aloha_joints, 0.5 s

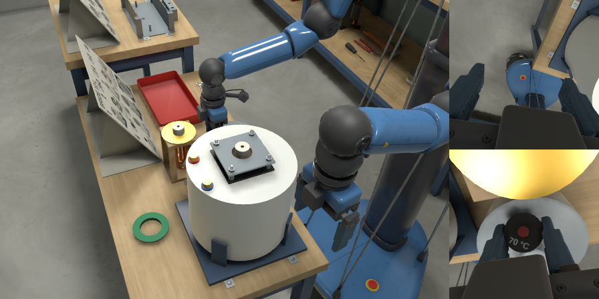R joints 14 10 68 0 -79 -5, 469 -309 824, -1 0 -100, -15 -99 0, 42. L joints 0 22 93 0 -115 0, 553 216 1052, 0 0 -100, 0 -100 0, 94. Torso joints 836. Base. Camera 955 526 1691, -38 -61 -69, -85 52 1
[0.001, 0.379, 1.623, 0.000, -2.002, -0.001, 1.00, 0.236, 0.171, 1.194, 0.001, -1.372, -0.081, 0.45, 0.836, 0.000, 0.000, 0.000]

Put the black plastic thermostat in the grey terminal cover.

[0.000, 0.381, 1.619, -0.001, -2.001, 0.000, 1.00, 0.239, 0.189, 1.118, 0.001, -1.312, -0.083, 0.40, 0.836, 0.000, 0.000, 0.000]
